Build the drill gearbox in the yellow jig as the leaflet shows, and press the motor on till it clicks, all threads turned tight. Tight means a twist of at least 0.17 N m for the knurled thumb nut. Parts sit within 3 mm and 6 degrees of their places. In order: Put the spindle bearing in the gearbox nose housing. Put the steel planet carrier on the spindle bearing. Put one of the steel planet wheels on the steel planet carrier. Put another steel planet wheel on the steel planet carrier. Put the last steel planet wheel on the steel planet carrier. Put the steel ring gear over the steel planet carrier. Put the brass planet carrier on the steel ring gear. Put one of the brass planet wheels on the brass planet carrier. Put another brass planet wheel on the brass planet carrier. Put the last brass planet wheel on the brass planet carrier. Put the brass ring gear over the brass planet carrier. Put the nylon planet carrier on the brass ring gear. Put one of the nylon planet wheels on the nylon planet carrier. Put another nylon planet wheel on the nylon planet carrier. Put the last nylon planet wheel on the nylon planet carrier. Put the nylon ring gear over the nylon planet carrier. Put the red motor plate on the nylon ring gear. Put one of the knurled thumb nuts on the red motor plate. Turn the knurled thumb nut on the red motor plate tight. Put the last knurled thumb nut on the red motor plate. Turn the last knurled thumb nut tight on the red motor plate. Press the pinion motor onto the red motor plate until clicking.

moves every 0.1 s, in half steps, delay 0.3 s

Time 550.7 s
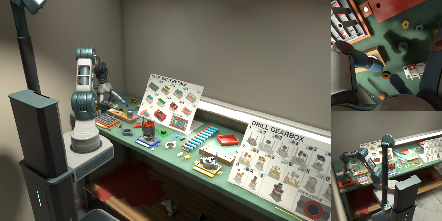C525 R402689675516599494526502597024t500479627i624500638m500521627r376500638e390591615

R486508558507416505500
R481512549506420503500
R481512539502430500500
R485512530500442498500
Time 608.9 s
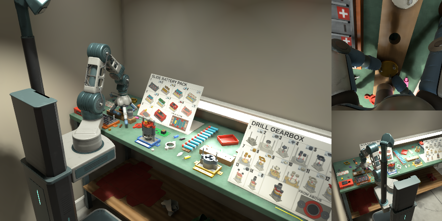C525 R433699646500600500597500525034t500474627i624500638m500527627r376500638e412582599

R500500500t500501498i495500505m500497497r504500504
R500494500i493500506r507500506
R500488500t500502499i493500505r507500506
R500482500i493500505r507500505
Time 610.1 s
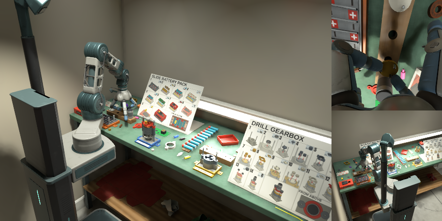C525 R433689646500600500597500525029t500477627i610500649m500524627r387500647e410580594

R500492500r505500503
hold
Ri498500501r502500501
Ri498500501r503500501
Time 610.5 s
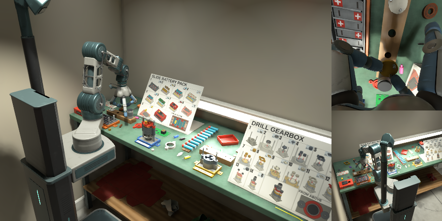C525 R433684646500600500597500525029t500477627i606500652m500524627r393500651e408579590

R502490498
R504472498500496500500e489498489
R515454489500494500500
R526442479500492500500
R548440463500490500500
R566446446498490500500
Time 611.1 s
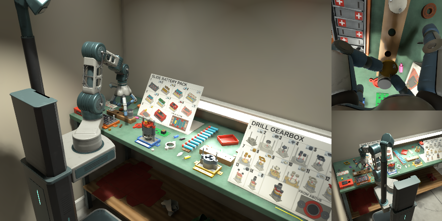C525 R433681645500600500597500526029t500477627i603500653m500524627r397500653e407579589

R575456433498492500500
R580464428500494502500
R582472424500494502500
R584478424498494500500
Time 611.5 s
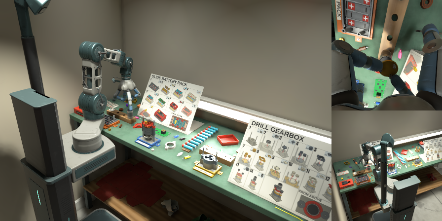C525 R442669638500600500595499532029t500477627i603500653m500524627r397500653e407578581

R582484422
R582486422498498500500
R582488420500498500500
R582488420
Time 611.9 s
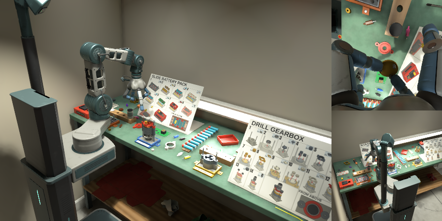C525 R459663623500600500593500537029t500477627i603500653m500524627r397500653e411577573

R579490420498498500500
R579492419
R580494420498498498500
R579494418
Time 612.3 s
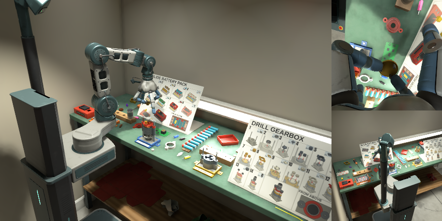C525 R477660606499600501592500539028t500477627i603500653m500524627r397500653e417577570

R579496418
R579496418500500500500
R577498415
R575498415
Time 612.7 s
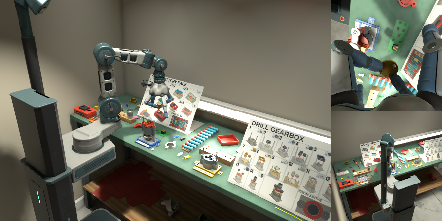C525 R493659589500600500592500540028t500477627i603500653m500524627r397500653e427577567

R575498415
R577500415
R575502413
R573504413
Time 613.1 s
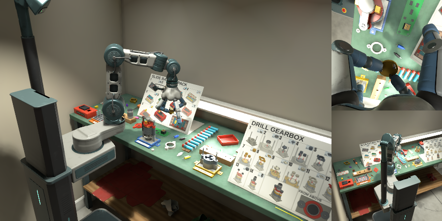C525 R509658571499600500592501540028t500477627i603500653m500524627r397500653e440578563

R571506413500502498500
R571508413
R569510411498504498500
R567514410
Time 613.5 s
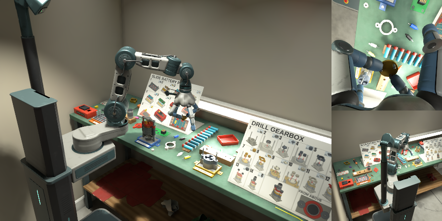C525 R525659553499600500592501540028t500477627i603500653m500524627r397500653e455579556

R563518410
R559522414500502498500
R550526423500504498500
R539528436
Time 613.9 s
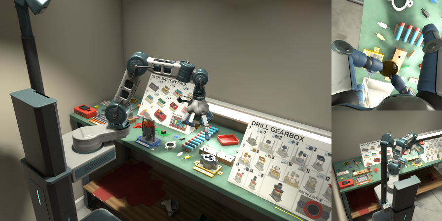C525 R538661537500600500592501538028t500477627i603500653m500524627r397500653e470584546

R527526450
R518520464500502498500
R510524477
R503532490
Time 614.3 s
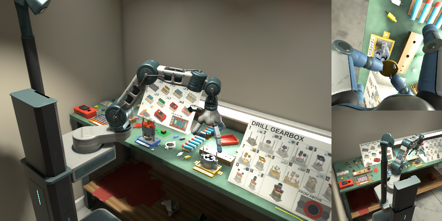C525 R551666518500600500593500537028t500477627i603500653m500524627r397500653e482590535

R500540498
R500542502
R500538500
R500526500
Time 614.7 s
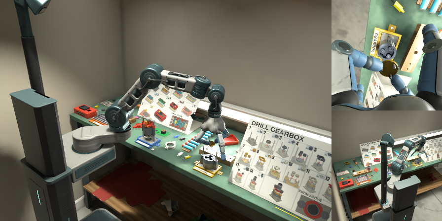C525 R554672513500600500593500536028t500477627i603500653m500524627r397500653e485593532

R498516500
Ri503500498m500498499r497500499
Ri505500497r495500497
Rt500501500i506500496r494500497
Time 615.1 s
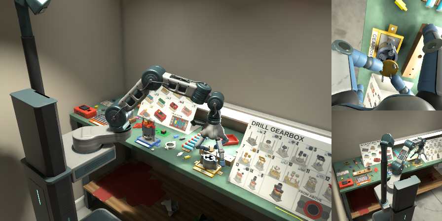C525 R554680513500600500593500536028t500477627i603500653m500524627r397500653e487595532

Ri505500497r495500497
R500500500
R498508500500496500500i503500499r498500499
R496516498500494500500
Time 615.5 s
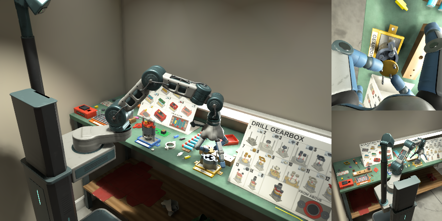C525 R553681513500600500593500536028t500477627i606500651m500524628r394500651e487595532

R496522498
R498522498500498500500
R500522500i502500498r500500499
R500520500
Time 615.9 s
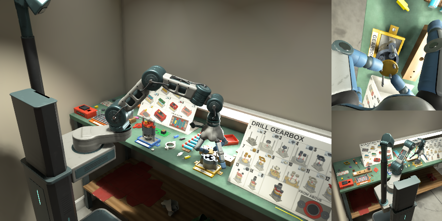C525 R553682513500600500593500538028t500477628i611500649m500524628r389500649e487595531

R500516500
R500512500t500502498i499500501m500497498
R500508500i497500502r501500501
R500506500i495500503
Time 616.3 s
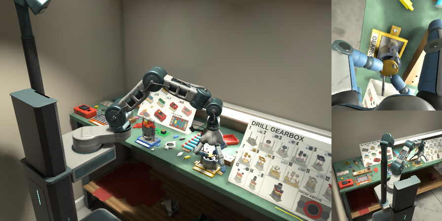C525 R553687512500600500592500539028t500477628i612500648m500524628r389500648e488596531

Rm500496497r503500502
Ri494500503r505500503
Ri495500503r505500503
Ri496500503r504500503
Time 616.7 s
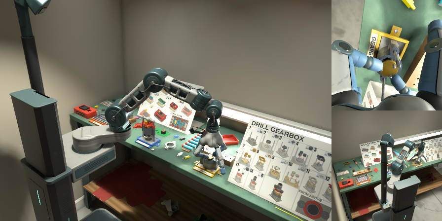C525 R553689512500600500592500539028t500477627i610500649m500524628r390500648e489597531

Ri497500502r504500503
Rt500501499i499500500m500498499r501500501
Rt500501500i502500499m500500501r498500498
Rt500498500m500502500
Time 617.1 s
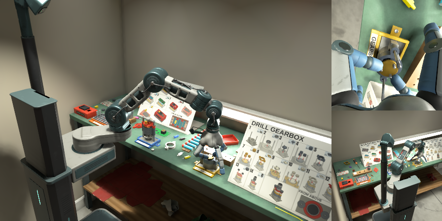C525 R553690512500600500592500539028t500477627i604500652m500524628r395500652e489597531

Rt500495500i502500499m500505500
Rt500491500i506500496m500508499r494500496
Rt500493501i512500492r489500493
Ri514500490r488500492
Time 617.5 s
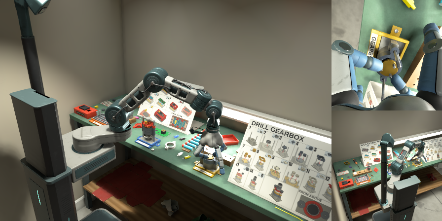C525 R553689512500600500592500539028t500477627i604500652m500524628r395500652e489597531

Ri512500491r489500492
R500498500i508500493r492500494
R500494500
R500484500i503500497r497500497
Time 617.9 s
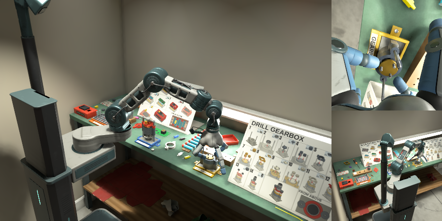C525 R553689512500600500592500539045t500468628i615500646m500532627r385500645e489597531

R498476502
R498464502r499500499
R500452500
R500442500
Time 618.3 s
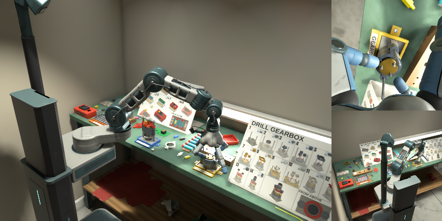C525 R553688512500600500592500539046t500468628i623500639m500533627r377500639e488596531

R500438500
R500452500
R500476500
hold
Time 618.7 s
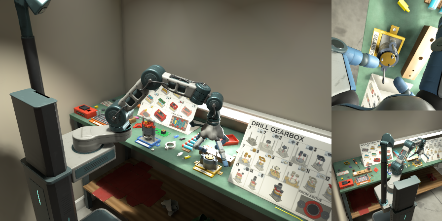C525 R553678512501600500592499539046t500468628i624500638m500533627r376500638e486594531

R500500500
hold
R498500502t500506499m500494500
R488496515500498500500t500502499m500498500
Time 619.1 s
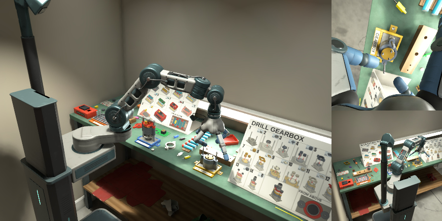C525 R553672512500600500592500539046t500468628i624500638m500533627r376500638e485593531

R477490530500496500500t500502498i497500503m500497498r503500503
R461486546500494500500t500505500i501500500m500495500r499500500e464478541
R450482557500492502500t500505500e453472549
R438478574500490502500t500505500
R429478581498488500500t500504500m500495501
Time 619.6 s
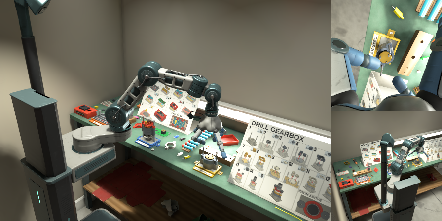C525 R550671516501600500591499540039t500471627i623500639m500529627r377500639e482591534

R425480585498488500500t500501499i499500501m500498499r501500500
R425480585500488500500t500501500i499500500m500497500r500500499
R427482585500488500500t500501499i499500501m500498498r501500501
R425484585498488498500t500500501i500500499m500500501r499500500
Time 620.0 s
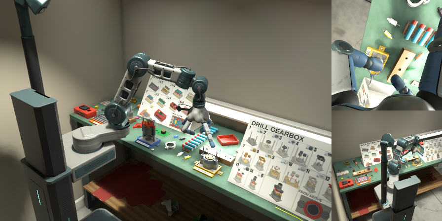C525 R536667532501600499588499547027t500478627i624500638m500523628r376500638e470584545

R425486587498488498500t500501499i499500501m500498499r501500501
R425488587498488496500t500500501i500500499m500500501r499500500
R425492585496488496500
R423494585497488494500i501500499
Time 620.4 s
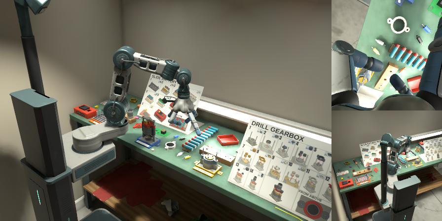C525 R521663550503600499584498555025t500478627i624500638m500522627r376500638e452579555

R423496587497488494500
R423498585497488494500i500500501
R423500585495488493500i500500501
R423502585495488493500
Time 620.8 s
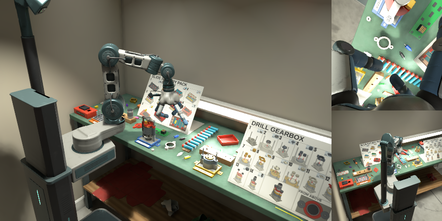C525 R505662567509600497578495562024t500478628i624500638m500521627r376500638e433577563

R421506584495486493500
R421508582495486493500
R421512582495488491500
R421514582495488491500
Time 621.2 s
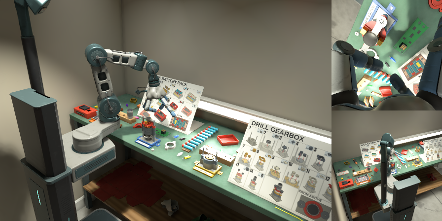C525 R489662585515599494572493569024t500478628i624500638m500521627r376500638e416578565

R421516582495488493500
R421516582495488493500
R421518581495488493500
R420520578495486493500
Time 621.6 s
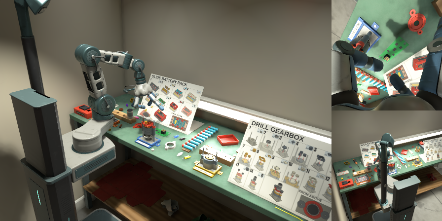C525 R472664602521597492565492575024t500478628i624500638m500521627r376500638e406578565

R420524578494486495500
R420524578494488495500
R420526578494488495500
R418526576494488497500
